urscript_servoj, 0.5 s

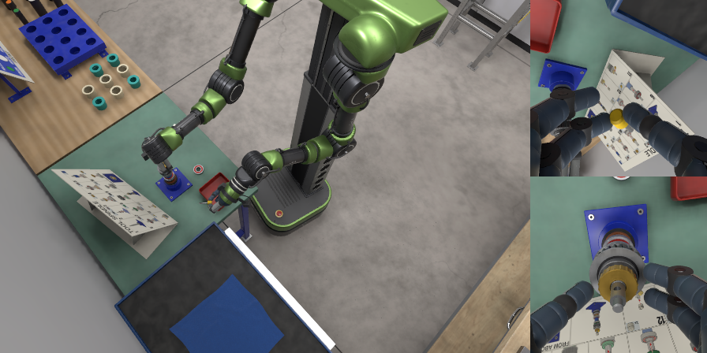R joints -21 29 69 -40 -103 -88, 619 -87 1054, 0 0 -100, -20 98 0, 40, tips 0 -29 145, 12 28 147, -12 28 146. L joints -4 -14 126 -18 -52 -126, 524 184 1131, 51 -27 -82, 75 61 26, 12, tips 0 12 146, 12 -24 147, -12 -11 147. Torso joints 832. Base. Camera 592 595 2257, -23 -33 -92, -86 51 3
servoj([-0.3698, 0.5087, 1.2130, -0.7064, -1.7943, -1.5374]) # right
rq_move(174) # right
set_thumb([0.000, -0.029, 0.145]) # right
set_index([0.012, 0.028, 0.147]) # right
set_middle([-0.012, 0.028, 0.146]) # right
servoj([-0.0695, -0.2471, 2.2076, -0.3118, -0.9041, -2.2002]) # left
rq_move(230) # left
set_thumb([0.000, 0.012, 0.146]) # left
set_index([0.012, -0.024, 0.147]) # left
set_middle([-0.012, -0.011, 0.147]) # left
set_torso([0.832])
set_base([0.000, 0.000, 0.0000])

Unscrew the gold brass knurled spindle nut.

servoj([-0.3689, 0.5051, 1.2103, -0.7044, -1.7840, -1.5305]) # right
set_thumb([0.000, -0.029, 0.146]) # right
set_index([0.012, 0.028, 0.146]) # right
set_middle([-0.012, 0.028, 0.147]) # right
servoj([-0.0691, -0.2464, 2.2067, -0.3115, -0.9043, -2.2002]) # left
rq_move(255) # left
set_thumb([0.000, 0.004, 0.143]) # left
set_middle([-0.012, 0.001, 0.143]) # left
set_base([0.000, 0.000, -0.0002])
